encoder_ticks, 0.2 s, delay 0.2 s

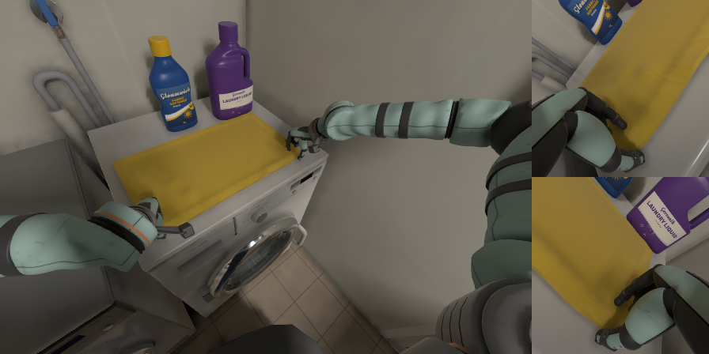R joints 94 82 -98 99 87 -33 37, 594 -308 864, 5 1 -100, 94 34 5, 23, tips 12 13 105, 13 60 105, 5 37 62. L joints 86 52 -79 132 78 -116 144, 450 92 864, 6 0 -100, -99 -10 -6, 20, tips 13 -15 105, 13 -59 106, 5 -37 62. Torso joints 177. Base. Head -20 38. Camera 180 -30 1291, 60 -27 -75, -34 -94 7
3116,2976,934,3175,3033,1675,2473,23,12,13,105,13,60,105,5,37,62,3023,2637,1150,3555,2940,733,3689,20,13,-15,105,13,-59,106,5,-37,62,177,0,0,2048,1818,2477

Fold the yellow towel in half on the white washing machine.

3172,2897,906,3060,3274,1511,2366,10,13,23,105,13,52,106,5,37,63,3032,2654,1202,3467,3067,828,3542,8,13,-23,105,13,-49,105,5,-37,62,178,0,0,2048,1819,2477
